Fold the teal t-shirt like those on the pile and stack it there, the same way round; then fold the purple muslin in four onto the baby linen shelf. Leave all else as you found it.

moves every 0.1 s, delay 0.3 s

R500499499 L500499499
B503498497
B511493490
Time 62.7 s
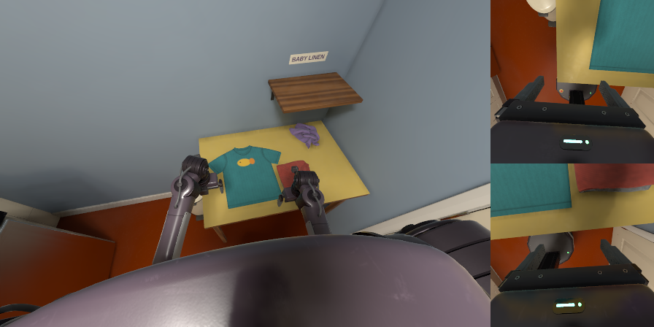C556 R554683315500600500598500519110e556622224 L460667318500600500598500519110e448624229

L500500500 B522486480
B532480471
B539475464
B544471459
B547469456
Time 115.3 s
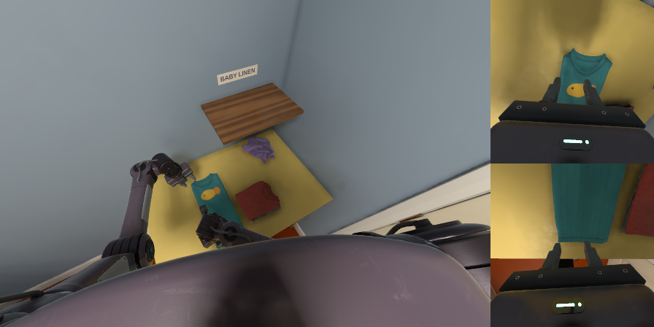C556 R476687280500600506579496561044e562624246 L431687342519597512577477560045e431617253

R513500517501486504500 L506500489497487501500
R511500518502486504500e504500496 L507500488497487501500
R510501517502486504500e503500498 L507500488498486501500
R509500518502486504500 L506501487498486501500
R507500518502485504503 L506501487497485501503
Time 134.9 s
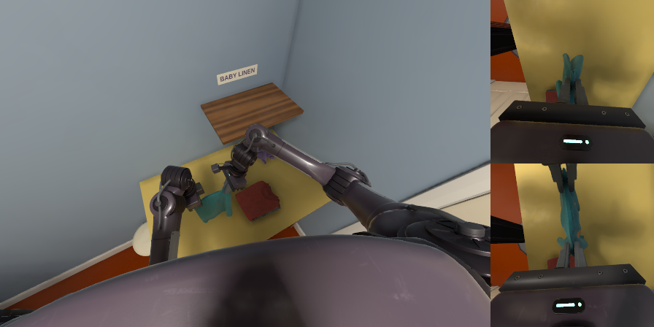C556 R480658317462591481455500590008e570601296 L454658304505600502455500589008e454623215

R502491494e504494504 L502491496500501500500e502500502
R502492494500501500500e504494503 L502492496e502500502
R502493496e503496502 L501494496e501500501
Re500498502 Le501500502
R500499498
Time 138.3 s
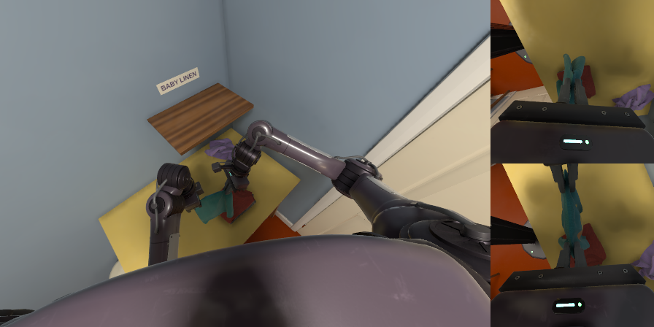C556 R482651313462590482457500590008e577597296 L456651301505600502456500590008e456623215

B500500464
B500500477
hold
hold
hold
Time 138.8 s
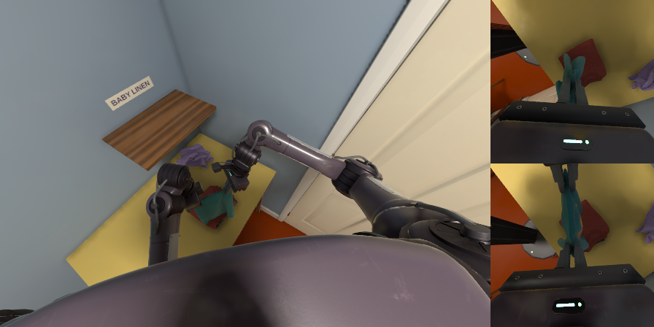C556 R481650313461590482457500590007e574597298 L456651301505600502456500590008e455623214

hold
hold
hold
hold
hold
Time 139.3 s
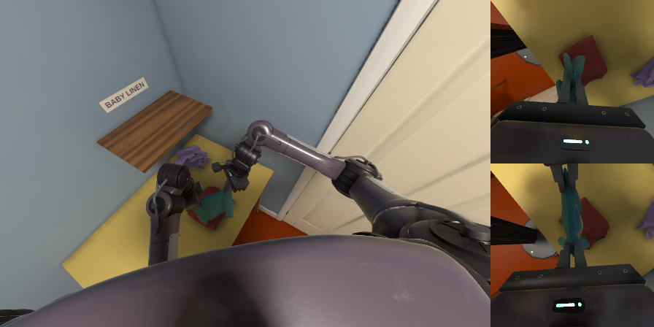C556 R482651314462590482457500590007e575597298 L456651301505600502456500590008e456623214

hold
hold
hold
hold
hold
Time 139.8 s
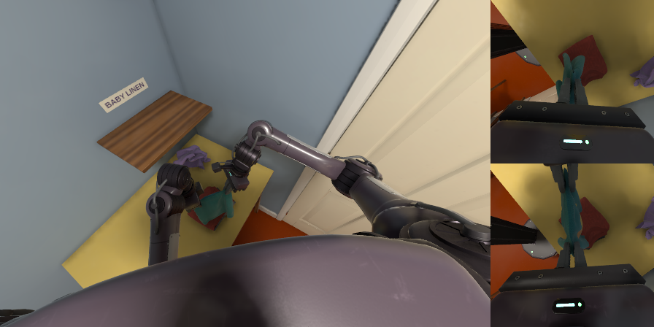C556 R482651314462590482457500590007e575597298 L456651301505600502456500590008e456623214

R501499501500502500500 L500499503500502500500
R502499504500505500500e505495502 L500499508500505500500
R503499506500506500500e507493504 L501499511500506500500
R503499506500506500500e506493503 L501499512500506500500
R503499506500507500500e506494502 L501498513501507500500
R503499507500507500500e507494502 L501499514501508500500
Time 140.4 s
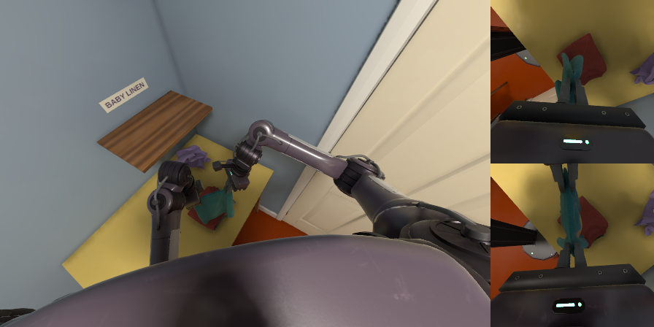C556 R482650315461591484461500592007e576596299 L456651304505600502461501592008e456623216

R503499507500508500500e506495502 L501499514500508500500
R503499507500509500500e507494502 L501498515500508500500
R503499508501509500500e507492503 L501499517500509500500e494500520
R504499509501509500500e507491504 L502499517501510500500e493499520
R503499508500509500500e505494502 L501499517501510500500e495498520
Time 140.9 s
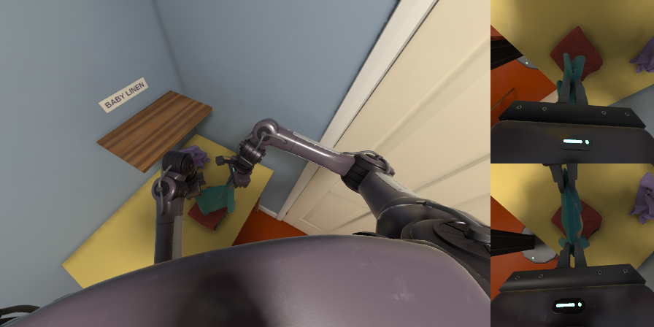C556 R484650319459590489475500597007e580592300 L456650312505600501474500597008e457623225

R502499508500510500500 L502499518500510500500e496497521
R503499508500510500500 L502499518500510500500e497496521
R503499509500510500500 L502499518501510500500e497496521
R502499508500510500500 L503499518501510500500e496496520
R502500508500510500500 L503499518500511500500e495495521
